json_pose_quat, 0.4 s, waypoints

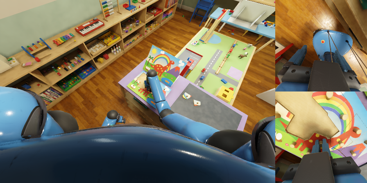R 530 -53 808, 0 0 -100, 28 -96 0, 12. L 216 190 726, 0 0 -100, 0 -100 0, 94. Base. Camera 93 7 1580, 46 5 -89, 11 -99 0
{"right": {"position": [0.530, -0.053, 0.808], "rotation": [0.001, 0.990, 0.142, 0.001], "gripper": 0.012}, "left": {"position": [0.216, 0.190, 0.726], "rotation": [0.000, -1.000, 0.000, 0.000], "gripper": 0.094}, "base": [0.000, 0.000, 0.000]}

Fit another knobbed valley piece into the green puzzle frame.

{"right": {"position": [0.529, -0.053, 0.808], "gripper": 0.028}}
